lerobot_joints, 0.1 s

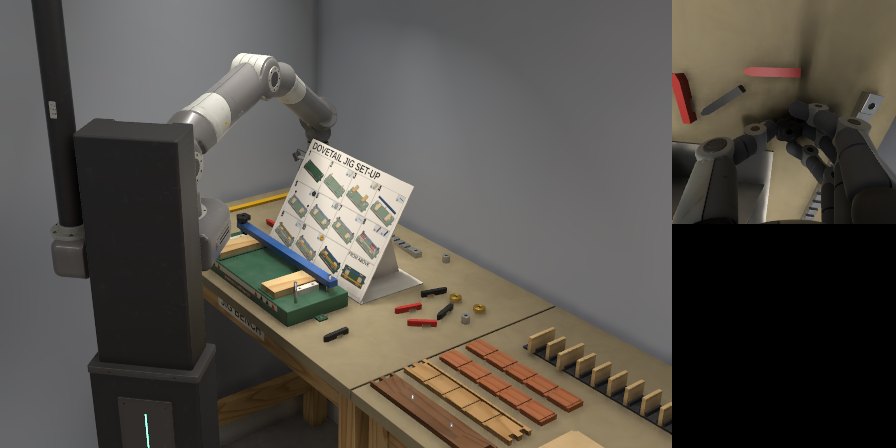R joints 14 71 0 53 -17 65 9, 764 -176 28, 0 0 -100, 75 -66 0, 29, tips 0 -21 173, 30 15 175, 0 32 179, -30 15 175. Torso joints 881. Base. Camera -1614 -621 1053, 90 15 -40, 17 -99 0
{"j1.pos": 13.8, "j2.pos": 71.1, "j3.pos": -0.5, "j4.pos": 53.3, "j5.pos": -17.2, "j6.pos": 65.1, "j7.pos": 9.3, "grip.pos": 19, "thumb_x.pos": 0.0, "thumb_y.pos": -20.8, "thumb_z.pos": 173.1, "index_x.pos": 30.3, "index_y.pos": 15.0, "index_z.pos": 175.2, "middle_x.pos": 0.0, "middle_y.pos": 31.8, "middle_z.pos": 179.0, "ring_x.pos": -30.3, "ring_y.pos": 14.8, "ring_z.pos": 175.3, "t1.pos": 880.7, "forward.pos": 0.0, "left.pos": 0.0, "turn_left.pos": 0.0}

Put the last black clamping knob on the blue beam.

{"j1.pos": 13.8, "j2.pos": 70.4, "j3.pos": -0.6, "j4.pos": 53.5, "j5.pos": -17.3, "j6.pos": 65.8, "j7.pos": 9.0, "grip.pos": 10, "thumb_x.pos": 0.0, "thumb_y.pos": -16.4, "thumb_z.pos": 172.7, "index_x.pos": 30.3, "index_y.pos": 16.2, "index_z.pos": 176.2, "middle_x.pos": 0.0, "middle_y.pos": 17.2, "middle_z.pos": 175.9, "ring_x.pos": -30.3, "ring_y.pos": 15.9, "ring_z.pos": 176.3, "t1.pos": 880.7, "forward.pos": -0.2, "left.pos": 0.0, "turn_left.pos": 0.0}
